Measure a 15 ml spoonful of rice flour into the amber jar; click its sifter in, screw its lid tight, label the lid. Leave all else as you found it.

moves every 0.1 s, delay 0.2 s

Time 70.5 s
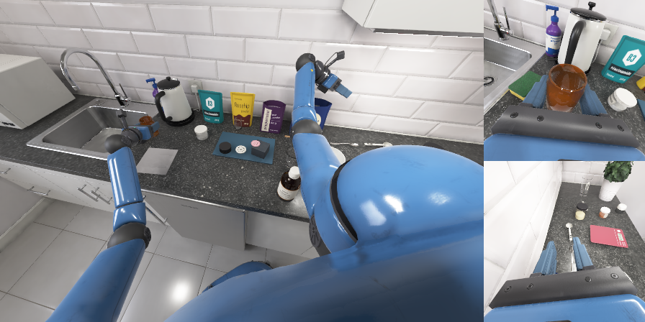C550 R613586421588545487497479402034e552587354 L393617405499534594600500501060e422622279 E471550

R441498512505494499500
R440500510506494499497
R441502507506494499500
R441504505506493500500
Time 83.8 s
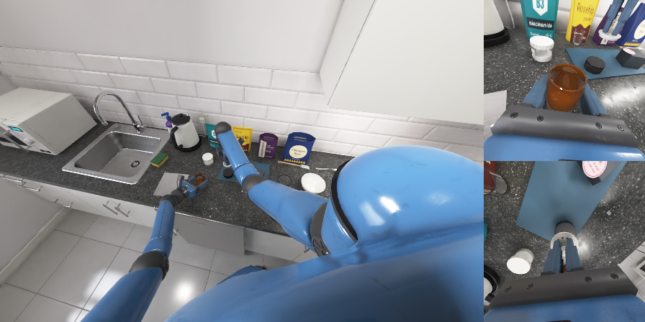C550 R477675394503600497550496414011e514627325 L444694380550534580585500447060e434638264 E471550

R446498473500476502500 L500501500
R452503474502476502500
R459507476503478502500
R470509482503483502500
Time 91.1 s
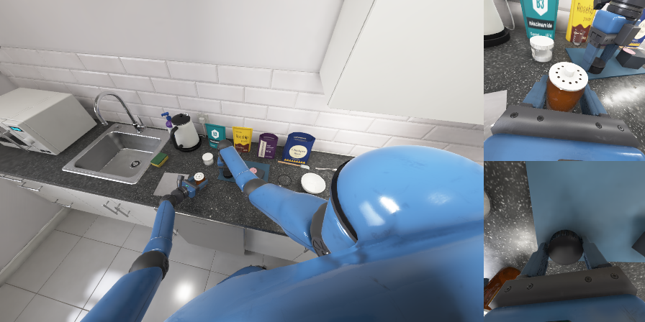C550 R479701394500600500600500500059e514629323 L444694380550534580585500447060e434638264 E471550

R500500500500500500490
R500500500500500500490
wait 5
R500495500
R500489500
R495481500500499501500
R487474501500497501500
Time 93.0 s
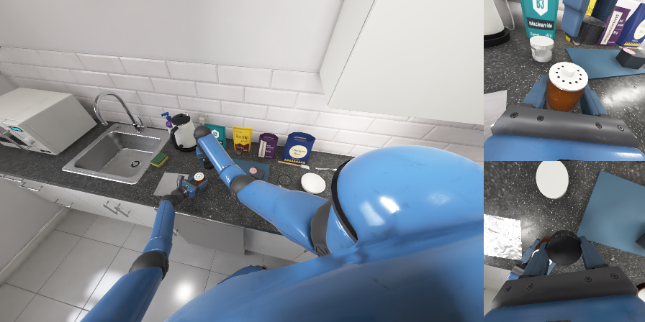C550 R452674390496600506596502528058e503623323 L444694380550534580585500447060e434638264 E471550

R484506474497491498500
R492506482497494498500
R497504491
R500501498499500500500
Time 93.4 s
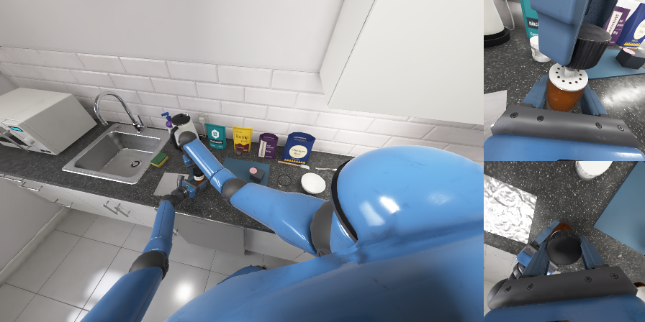C550 R442675378500600501589500545058e496622319 L444694380550534580585500447060e434638264 E471550

hold
hold
hold
R499504500500499500500
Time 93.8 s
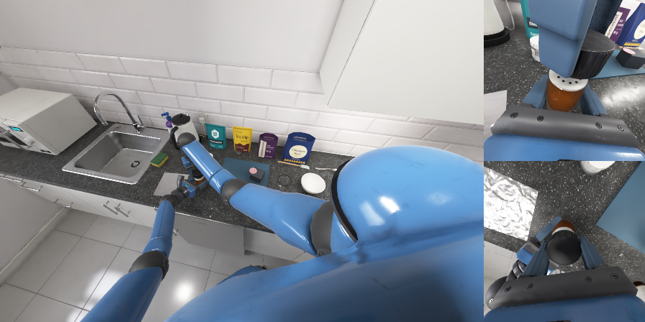C550 R442675377500600500589500546058e495622318 L444694380550534580585500447060e434638264 E471550

R499508500
R500510500
R500511500
R500511500
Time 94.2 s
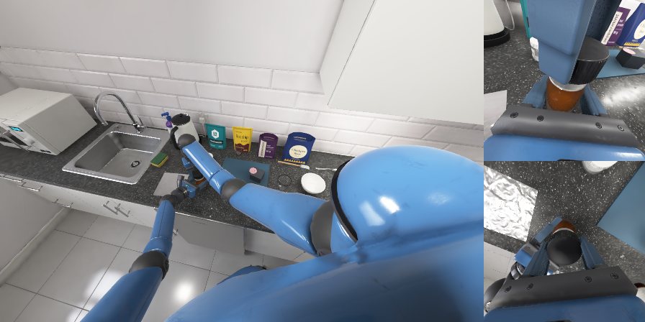C550 R441678377500600500589500546058e495622318 L444694380550534580585500447060e434638264 E471550

R500508500
R500506500
R500506500
R500505500
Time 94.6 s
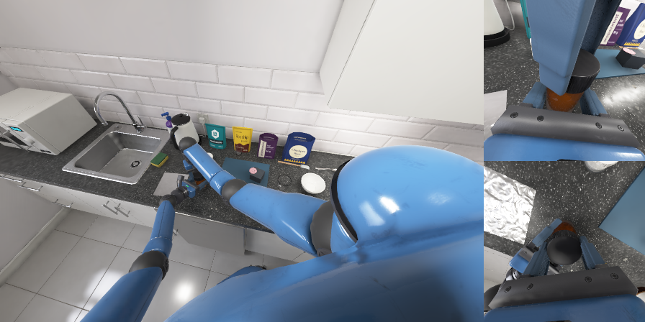C550 R441682377500600500589500546058e495622318 L444694380550534580585500447060e434638264 E471550

R500504500
hold
hold
hold
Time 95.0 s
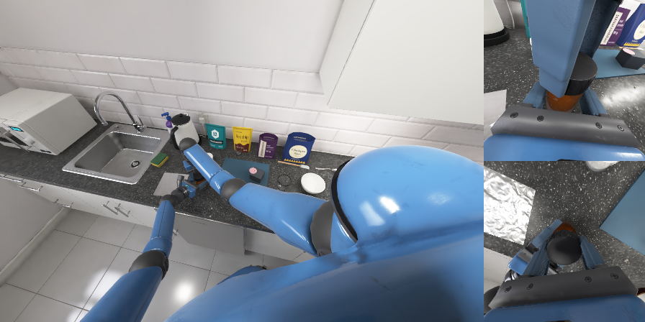C550 R441683377500600500589500546058e495622318 L444694380550534580585500447060e433638265 E471550

R500504500500522500500
R500504500500543500500
R499504501500550500500
R499504500500551500500
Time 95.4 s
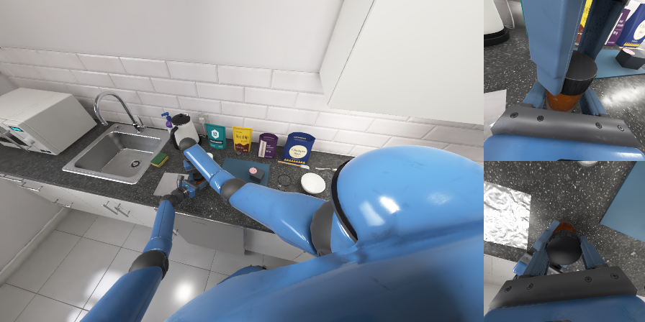C550 R441683377500600500597500525058e495622318 L444694380550534580585499447060e434638265 E471550

R499504500501551500500
R499504500501551500500
R499503501501552500500
R499503501500552500500
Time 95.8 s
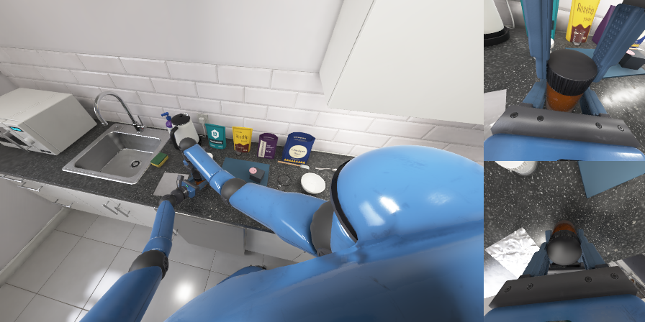C550 R441683377500600500587500451058e495622318 L444694380550534580585499447060e433638265 E471550

R499503501500551500500
R499503501501551500500
R499503501501551500500
R499503501500552500500
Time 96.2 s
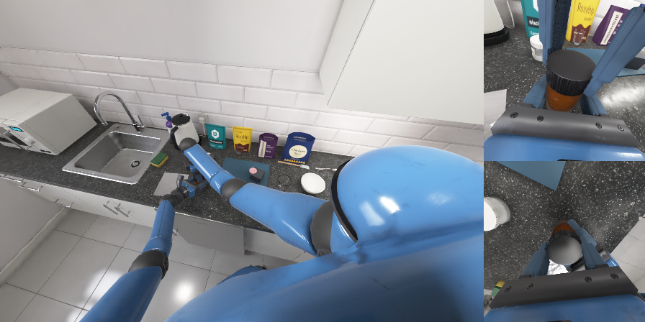C550 R441683377500600500528500404058e495622318 L444694380550534580585499447060e433638265 E471550

R499503501500552500500
R499503501500551499500
R499502501500551499500
R499502501500551500500
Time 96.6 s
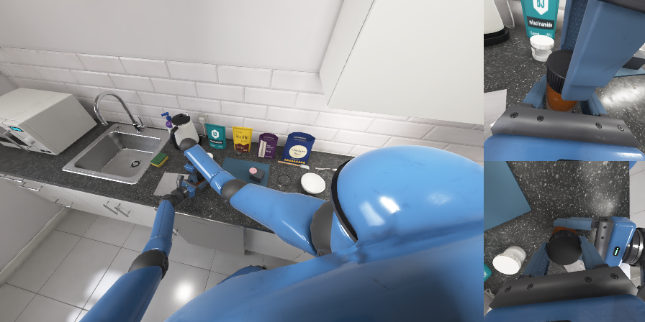C550 R441683377499600500453500412058e495622318 L444694380550534580585499447060e433638265 E471550

R499502501500552500500
R500502501500552500500
R500502501500551500500
R500502501500551500500
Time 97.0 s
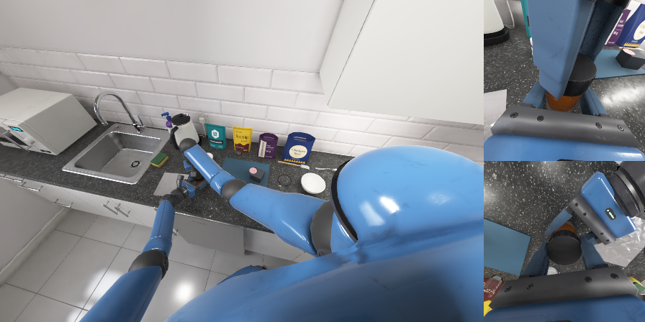C550 R441683377500600500405500470058e495623318 L444694380550534580585499447060e433638265 E471550

R500502501500552500500
R500502501500552500500
R500502501500551500500
R500501501500551500500
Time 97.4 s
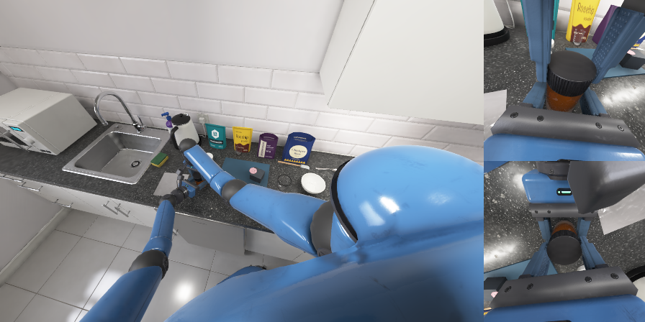C550 R441683377500600500411500545058e496623318 L444694380550534580585499447060e434638265 E471550

R500501501500552500500
R500501501500552500500
R501501501500551500500
R501501501500551500500
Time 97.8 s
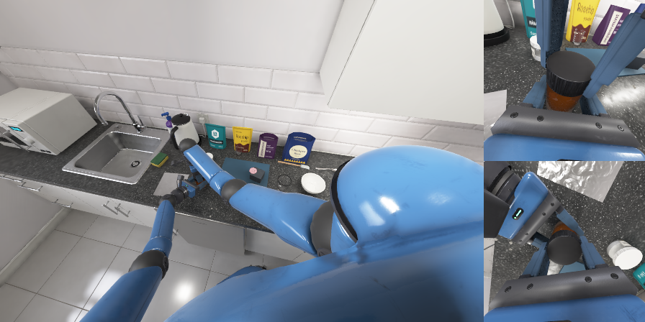C550 R441683377500600500468500595058e495622318 L444694380550534580585499447060e434638265 E471550

R501501501500551500500
R500501501500548500500
R500501500500530500500
R500501500500511500500
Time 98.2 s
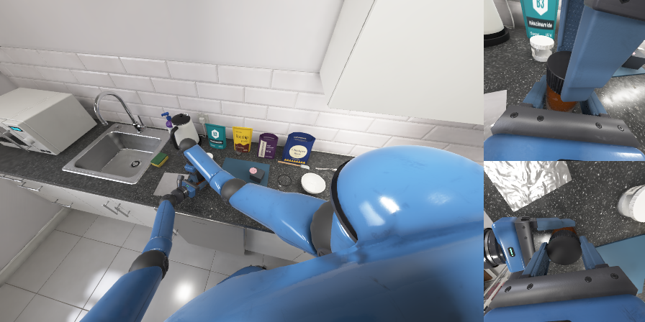C550 R441684377500600500542500591058e495622318 L444694380550534580585500447060e434638265 E471550

hold
hold
R500501500500500500515
hold
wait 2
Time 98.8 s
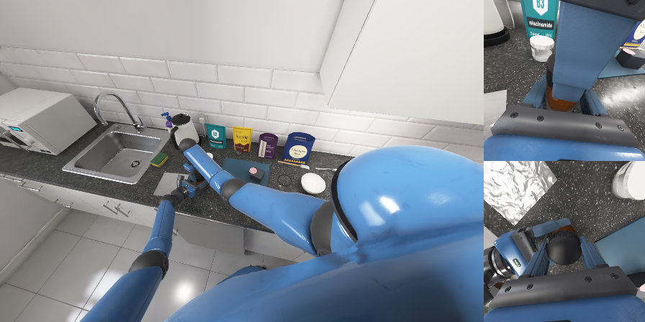C550 R441684377500600500558500582058e495622318 L444694380550534580585500447060e434638265 E471550

hold
hold
R500499500500499500500
R500498500500492500500
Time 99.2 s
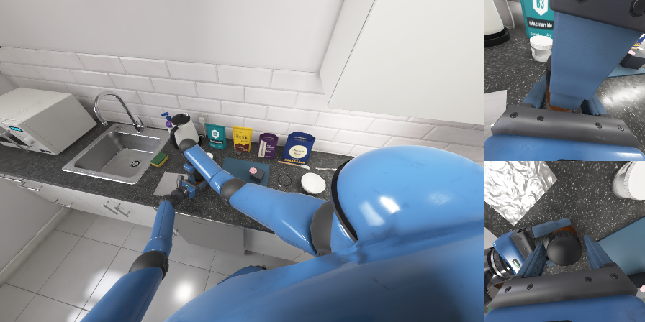C550 R441684377500600500558500582073e495622318 L444694380550534580585500447060e434638264 E471550

R500498500500483500500
R500499500500470500500
R501500500500457500500
R501500500500452500500
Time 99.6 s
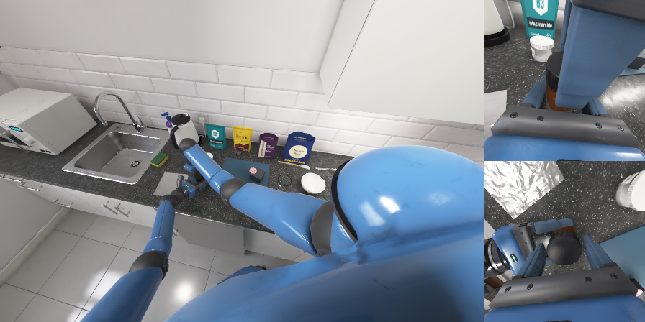C550 R441683377500600500541500591073e495622318 L444694380550534580585500447060e434638264 E471550

R500500500500451500500
R500500500500451500500
R500500500500451500500
R500500500500451500500
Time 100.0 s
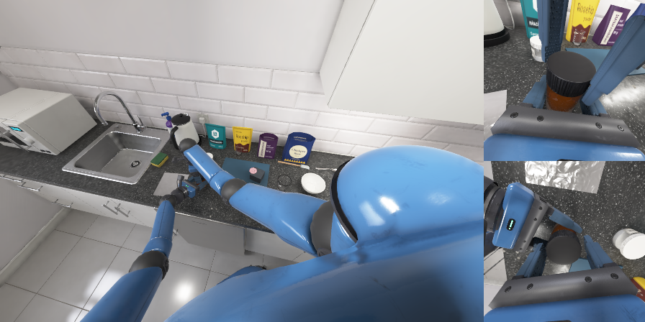C550 R441684377500600500470500595073e495622318 L444694380550534580585500447060e434638264 E471550

R500500500500451500500
R500500500500451500500
R500500500500451500500
R500500500500451500500
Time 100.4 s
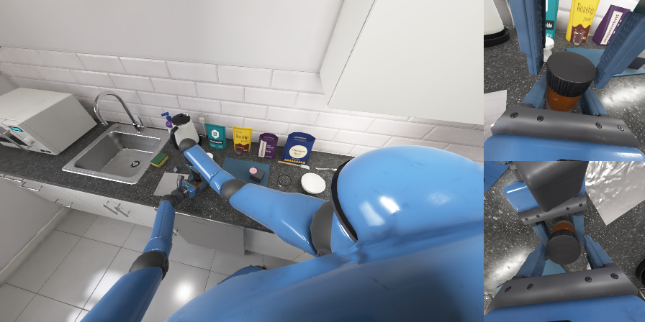C550 R441684377500600500413500549073e495622318 L444694380550534580585500447060e434638264 E471550

R501500500500451500500
R501500500500451499500
R500500500500451499500
R499499500500451500500
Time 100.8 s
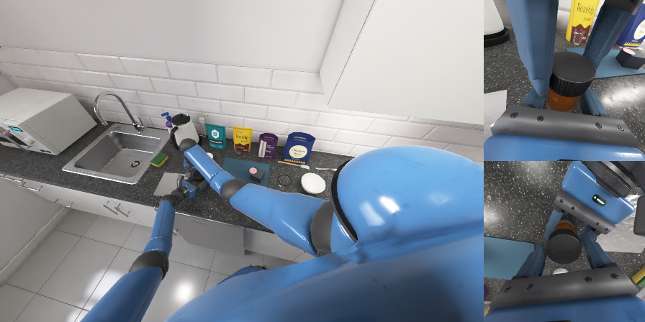C550 R441684377500600500403500476073e496622318 L444694380550534580585500447060e434638264 E471550

R500499500500451500500
R501500500500451500500
R500500500500451500500
R500500500500451500500
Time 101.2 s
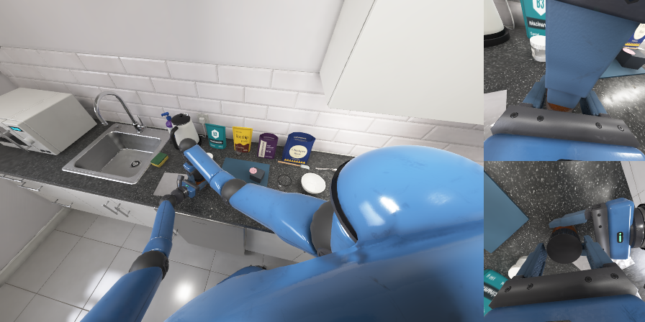C550 R441684377500600500445500416073e495622318 L444694380550534580585500447060e434638264 E471550

R500500499500451500500
R500500499500451500500
R500500500500451500500
R500499500500451500500
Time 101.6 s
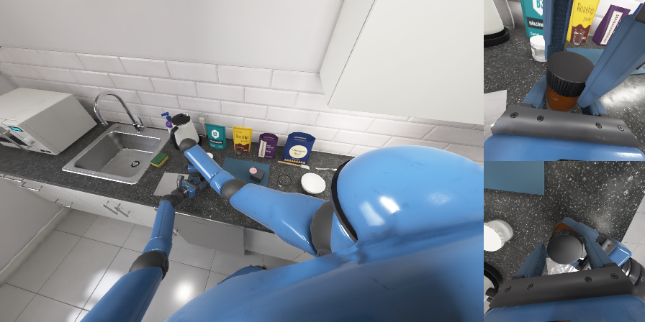C550 R441684377499600500517500401073e495622318 L444694380550534580585500447060e434638264 E471550

R500499500500454500500
R500500500500472500500
R500500500500490500500
hold
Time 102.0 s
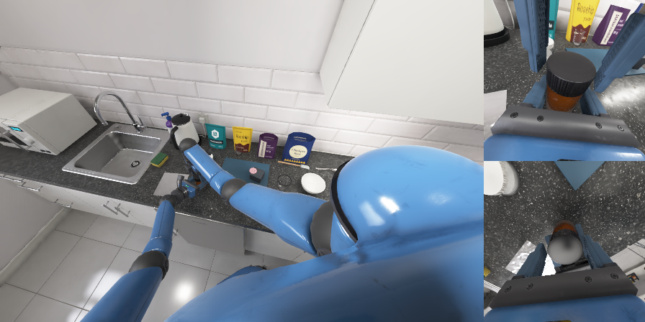C550 R441684377500600500576500435073e495622318 L444694380550534580585500447060e434638264 E471550

R500499500500500500460
R501500500500501500460
R501500500500501500460
hold
R500500500500500500460
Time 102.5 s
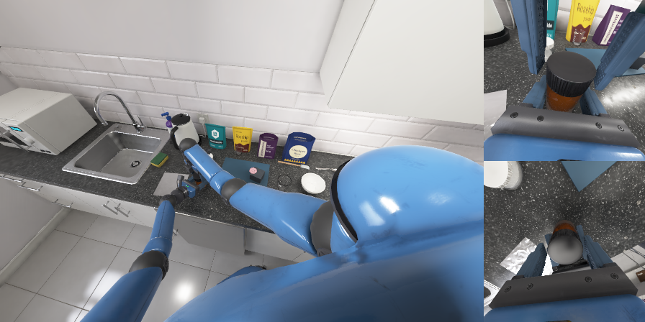C550 R441684377500600500578500438073e495622318 L444694380550534580585500447060e434638264 E471550

R499500501500500500490
R499500501501500500490
R499500501501500500490
hold
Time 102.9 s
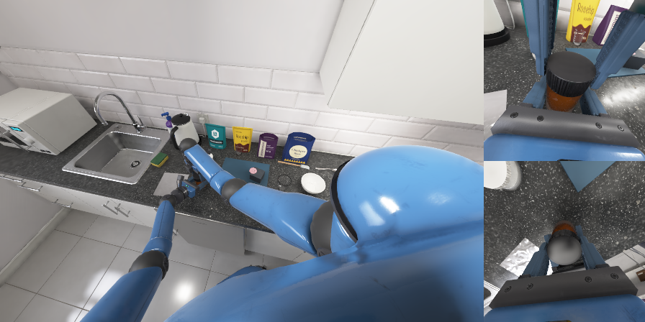C550 R441684377500600499578500438059e495622318 L444694380550534580585500447060e434638265 E471550

hold
hold
hold
R500501500500508500500
R500502500500518500500
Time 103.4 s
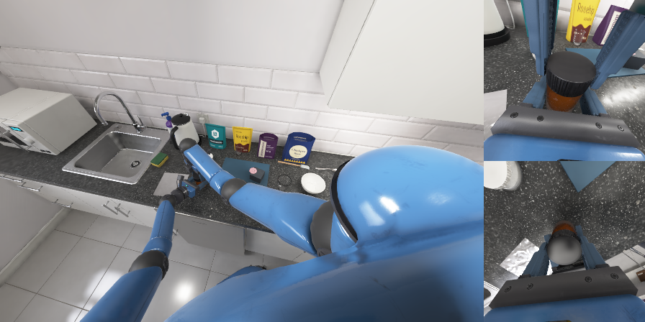C550 R441684377500600500578500438059e495622318 L444694380550534580585499447060e434638265 E471550

R500502501501532500500
R500502501501545500500
R499502501500552500500
R499501501500553500500
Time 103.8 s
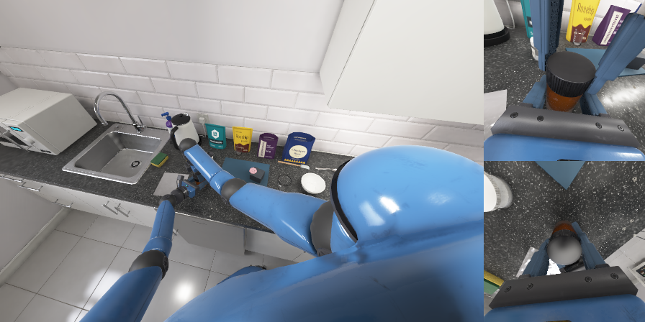C550 R441684377500600500551500414059e495622318 L444694380550534580585499447060e434638265 E471550

R500501501501553500500
R500501501501553500500
R500501501501553500500
R500501501500553499500
